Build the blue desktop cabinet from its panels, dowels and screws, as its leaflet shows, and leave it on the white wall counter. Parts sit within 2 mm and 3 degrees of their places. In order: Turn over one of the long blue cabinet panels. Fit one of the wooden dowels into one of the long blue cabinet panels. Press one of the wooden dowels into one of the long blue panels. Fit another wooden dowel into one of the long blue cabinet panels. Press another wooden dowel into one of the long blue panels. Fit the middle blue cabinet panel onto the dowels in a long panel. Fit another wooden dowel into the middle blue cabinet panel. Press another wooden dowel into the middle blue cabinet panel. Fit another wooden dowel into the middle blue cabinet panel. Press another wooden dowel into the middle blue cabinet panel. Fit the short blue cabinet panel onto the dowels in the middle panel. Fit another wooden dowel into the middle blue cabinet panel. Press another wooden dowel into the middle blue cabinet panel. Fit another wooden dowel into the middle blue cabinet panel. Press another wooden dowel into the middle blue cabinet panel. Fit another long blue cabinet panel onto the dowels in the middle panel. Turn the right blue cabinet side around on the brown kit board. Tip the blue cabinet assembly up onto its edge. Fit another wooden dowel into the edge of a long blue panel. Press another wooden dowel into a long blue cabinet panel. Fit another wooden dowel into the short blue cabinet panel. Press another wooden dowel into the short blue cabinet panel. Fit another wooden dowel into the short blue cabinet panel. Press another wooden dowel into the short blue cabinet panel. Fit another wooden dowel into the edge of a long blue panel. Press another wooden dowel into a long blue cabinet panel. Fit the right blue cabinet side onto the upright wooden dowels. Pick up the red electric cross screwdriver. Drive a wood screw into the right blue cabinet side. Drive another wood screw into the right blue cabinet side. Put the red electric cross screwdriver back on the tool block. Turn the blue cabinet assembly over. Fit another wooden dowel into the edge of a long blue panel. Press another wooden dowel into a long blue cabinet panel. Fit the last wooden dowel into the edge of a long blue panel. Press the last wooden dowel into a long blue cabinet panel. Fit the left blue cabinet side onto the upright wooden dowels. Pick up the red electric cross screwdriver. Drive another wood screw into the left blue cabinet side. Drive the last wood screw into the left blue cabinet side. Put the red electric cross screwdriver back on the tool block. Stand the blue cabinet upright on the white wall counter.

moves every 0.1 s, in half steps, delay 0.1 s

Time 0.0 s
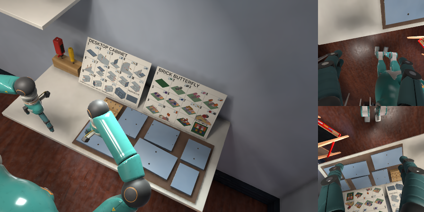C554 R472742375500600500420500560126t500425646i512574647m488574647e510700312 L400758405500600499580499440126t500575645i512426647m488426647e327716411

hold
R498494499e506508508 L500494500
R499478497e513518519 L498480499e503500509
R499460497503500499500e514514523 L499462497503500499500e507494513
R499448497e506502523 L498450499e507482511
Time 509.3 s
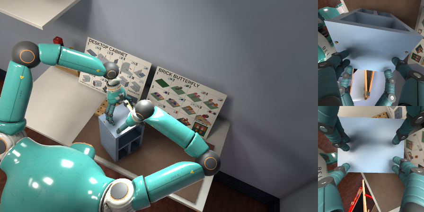C554 R499746401477593527570497571100t500441645i512558646m488558646e573707344 L490747414524593473569503572100t500558646i512442647m488442647e408664413

R500516500 L498522499
R502518501 L498522499t500502500
R502522501m500500501 L500526500i500501500
R500524500 L500528500t500502500
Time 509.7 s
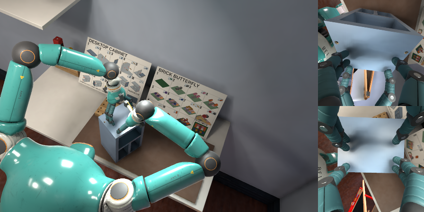C554 R499746401476593528570497571100t500441645i512558646m488558646e573708343 L490747414524593473569503572100t500558645i512441647m488442647e408665414

R501524503496500501500 L500528500496502507500t500503500
R501524503494500505500 L500528500493502510500
R501524503501500496500 L498528499499502502500
R501524503505498489500m500498502 L498528499504502495500
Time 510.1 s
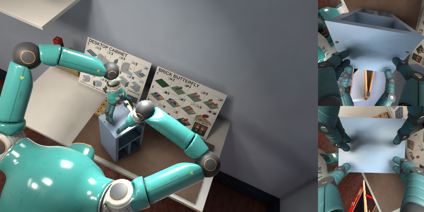C554 R498746401476593528571497571100t500441646i512558646m488560646e573708343 L490747413524593473569503572101t500559645i512442646m488442647e409665414

R501524503499498497500m500498501 L500528500497502503500
R503524499494500506500m500499500e502506492 L498526499493502510500
R501524498501500498500t500502501 L496526499499500504500t500499501i500503502
R503524499505500489500m500495501 L498528499506500495500
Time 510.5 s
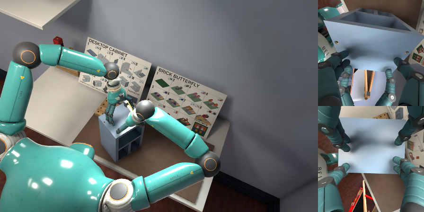C554 R498746401475593528570497571102t500440646i512558646m488562646e573708343 L490747413524593473570503572104t500563644i512441646m488442647e409666414

R502524501502500492500t500502501m500496501 L498528499503502499500t500497501
R503524499499500497500m500499500 L496528499499502504500t500498501i500505503
R503524499499500497500t500504501 L496528499499502504500t500497501
Rt500504501
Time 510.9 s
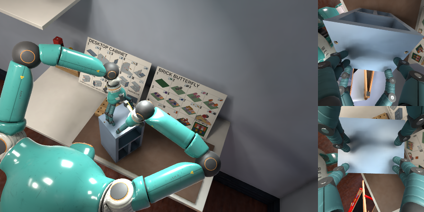C554 R498746401476593528570497571102t500440645i512558646m488559646e573707343 L490747413524593473570503572104t500563645i512441646m488442647e409665414

Rm500498501 Lt500495501i500504502
Lt500494501i500505502
Rt500504501m500497501
R504526499m500497501 Lt500493501i500506502
R504532499t500505501m500497502 L496534499
R504536499497500497500t500505502 L496536499496500505500t500493501i500507502
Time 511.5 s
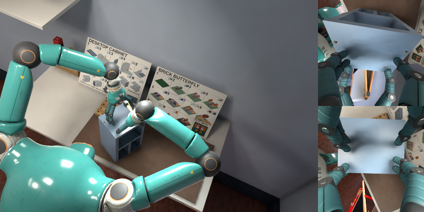C554 R498746401476593528570497571102t500439645i512558646m488559646e573707343 L490747414524593473570503572104t500562645i512440646m488442647e409665414

R504536501493500502500m500496502 L498536499493500508500t500492501
Rt500505502 Li500507502
R504538501502502492500 L496538499503502499500t500490502i500507502e503500499
R504538501503502490500m500493503 L494538498505502497500t500490502
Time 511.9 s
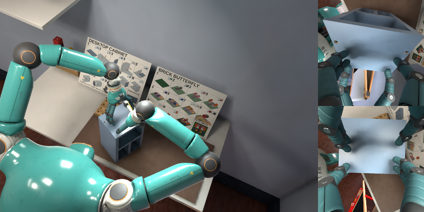C554 R498746401475593528570497571102t500440646i512558646m488560646e573708343 L490747413524593473569503572104t500562645i512440646m488442647e409666414

R504538501496500499500 L496538499496502507500i500509503
R504538501493500502500 L496538501493502510500t500493501i500510503
R504538501500500494500t500505501 L494538498502500501500i500509502
R504538501505500489500m500492502 L494538498506500495500t500492502i500509502
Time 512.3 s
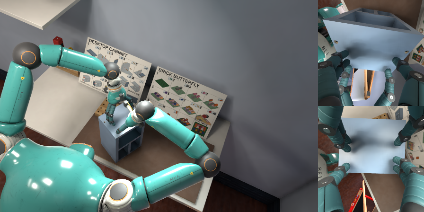C554 R498746401475593528570497571101t500441646i512558646m488560646e573708343 L490747413524593473570503572101t500559645i512441647m488442647e410665414

R504538501500500494500t500506501 L496538501500502500500
R504538501497500497500t500507502m500494501 L496538501498502506500t500496501
R504538501497500497500t500507502 Lt500496501i500510503
Lt500496501
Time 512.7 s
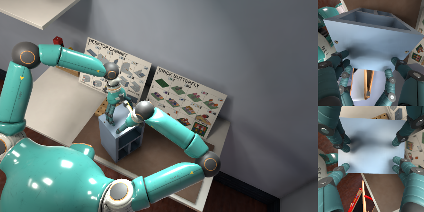C554 R498746401476593528570496571102t500440645i512558646m488560646e573708343 L490747413524593473569503572099t500557646i512442647m488442647e409665413

Rt500507502m500492502
Lt500497501
R504522501t500501502i500506500m500498502 L495522503t500503501i500503502m500495500
R504480501496504501500t500500502m500499502 L491484503499498502500t500505501
R515450500485514508500t500499502e493474496 L474458511503492503500t500505501i500500502e460484494
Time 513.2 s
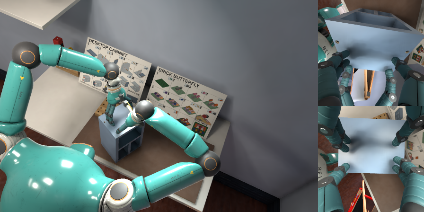C554 R498746401476593527570497571103t500440646i512561647m488560647e573708344 L489747413523593473570504572101t500559646i512443648m488440647e409665413

R534448500462534520500t500496500m500502500e495476490 L440466523505482506500t500504500i500495500m500498500e427490505
R551476497439552529500t500496499m500504499 L408502534505476510500t500503499i500494498e416500514
R563502501427560534500t500497498 L399528542505474512500i500494498e412514521
R566510502427560534500m500503499 L402530545505474512500e413518517
